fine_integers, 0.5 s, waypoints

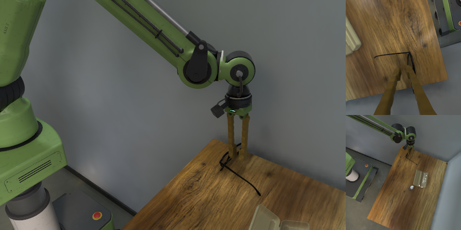R 363 -710 50, -5 -15 -99, 13 98 -15, 13. Camera -225 -911 551, 68 51 -53, 60 -80 0
36303,-71015,5041,-2087,-30896,2356,1295

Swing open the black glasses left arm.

36790,-73511,4955,2731,-31068,2396,1300
